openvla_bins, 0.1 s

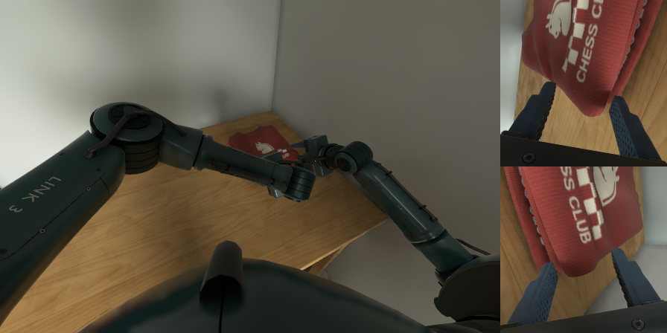R 160 -38 623, -37 -9 92, -29 -94 -20, 56. L 38 10 577, -28 -12 95, 27 94 19, 56. Base. Head -6 46. Camera 505, 0 -70 -72

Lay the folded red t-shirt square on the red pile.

129 127 122 128 128 128 131 128 127 122 128 128 128 130 128 128 128 128 128
